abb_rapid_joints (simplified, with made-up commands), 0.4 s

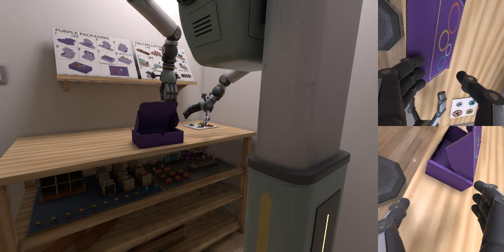R joints 84 57 -115 86 -30 38 102, 547 -223 911, 2 75 -66, 88 30 36, 110, tips 0 -65 145, 23 63 147, 0 63 147, -23 63 147. L joints 110 -2 -115 82 -66 13 -5, 571 -56 1024, 17 1 -99, 99 0 17, 53, tips 0 36 145, 23 -35 147, 0 -35 146, -23 -34 147. Torso joints 797. Base. Camera -278 398 1059, 80 -57 -18, -58 -82 1
T_ROB_R: MoveAbsJ [84.0,57.1,-114.6,86.3,-30.5,38.5,102.4], v10, fine, tool0;
T_ROB_R: g_MoveTo 109.8;
T_ROB_R: Set_thumb [0.0,-64.9,145.4];
T_ROB_R: Set_index [23.0,62.6,147.1];
T_ROB_R: Set_middle [0.0,62.6,147.0];
T_ROB_R: Set_ring [-23.0,62.6,147.1];
T_ROB_L: MoveAbsJ [110.1,-2.4,-115.5,82.2,-65.8,13.3,-4.6], v10, fine, tool0;
T_ROB_L: g_MoveTo 53.2;
T_ROB_L: Set_thumb [0.0,36.2,144.8];
T_ROB_L: Set_index [23.0,-34.9,146.9];
T_ROB_L: Set_middle [0.0,-34.8,146.5];
T_ROB_L: Set_ring [-23.0,-34.3,146.8];
Set_torso [796.6];
Set_base [0.0,0.0,0.0];

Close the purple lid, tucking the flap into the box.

T_ROB_R: MoveAbsJ [69.3,44.2,-102.1,60.3,-29.7,60.5,126.3], v300, fine, tool0;
T_ROB_R: g_MoveTo 110.5;
T_ROB_R: Set_thumb [0.0,-65.1,145.4];
T_ROB_R: Set_index [23.0,62.3,147.0];
T_ROB_R: Set_middle [0.0,63.0,147.0];
T_ROB_R: Set_ring [-23.0,63.6,146.9];
T_ROB_L: MoveAbsJ [110.2,-2.3,-115.4,82.4,-65.8,13.2,-4.4], v10, fine, tool0;
T_ROB_L: g_MoveTo 54.4;
T_ROB_L: Set_thumb [0.0,37.1,144.8];
T_ROB_L: Set_index [23.0,-34.6,147.0];
T_ROB_L: Set_middle [0.0,-35.0,146.5];
T_ROB_L: Set_ring [-23.0,-34.6,146.8];
